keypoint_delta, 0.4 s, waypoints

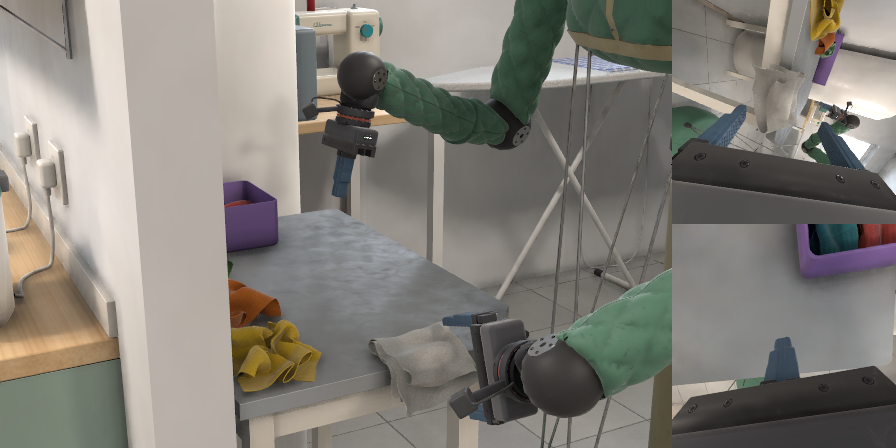R -1 458 1687, -21 97 -12, -51 0 86, 0. L 148 529 1106, -41 34 85, -14 -94 30, 100. Base. Camera 560, 0 30 96, 100 2 0

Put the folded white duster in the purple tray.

R500500500500500500500500500 L494551515504450493489474527 B500500500
